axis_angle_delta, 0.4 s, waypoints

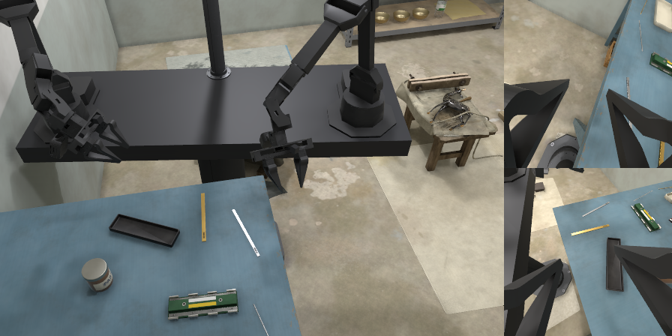R 388 -179 185, 16 72 -67, 98 -2 21, 66. L 432 234 106, 64 21 -74, 34 -94 4, 48. Camera 1150 194 899, -70 -5 -71, -2 100 -5

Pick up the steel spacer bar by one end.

left position: 0.9 -14.4 -5.8; rotation: -0.17 0.94 0.31 11.6
